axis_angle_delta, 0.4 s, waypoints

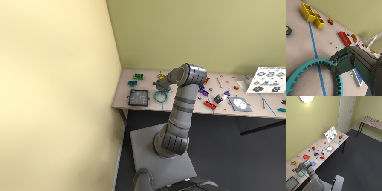R 465 -173 19, 1 0 -100, 34 -94 0, 6, tips 12 28 104, 21 46 105, 5 47 104. Base. Camera 10 142 716, 55 -13 -82, -23 -97 0

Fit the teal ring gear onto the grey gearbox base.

position: 0.4 -0.4 7.4; rotation: 0.34 0.92 -0.17 0.5; gripper: 0.0; thumb: 0.4 2.3 -1.0; index: -0.4 -1.2 -0.5; middle: -0.1 -0.9 -0.4
base: 0.0 0.1 0.0
